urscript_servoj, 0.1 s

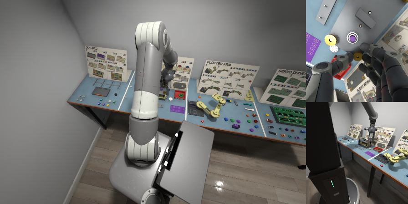R joints 69 43 -14 96 4 48 -62, 171 -578 116, 2 -2 -100, 74 -67 3, 20, tips 0 -20 175, 30 16 177, 0 23 178, -30 16 177. Torso joints 866. Base. Head -64 56. Camera -30 92 873, 25 -50 -83, -90 -44 0
servoj([1.2013, 0.7574, -0.2526, 1.6748, 0.0748, 0.8365, -1.0903])
rq_move(222)
set_thumb([0.000, -0.020, 0.175])
set_index([0.030, 0.016, 0.177])
set_middle([0.000, 0.023, 0.178])
set_ring([-0.030, 0.016, 0.177])
set_torso([0.866])
set_base([0.000, 0.000, 0.0000])
set_head([-1.1175, 0.9757])

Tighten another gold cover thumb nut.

servoj([1.1053, 0.7738, -0.3718, 1.6816, 0.1795, 0.8471, -0.7271])
rq_move(247)
set_thumb([0.000, -0.013, 0.172])
set_index([0.030, 0.014, 0.176])
set_middle([0.000, 0.015, 0.176])
set_ring([-0.030, 0.014, 0.176])
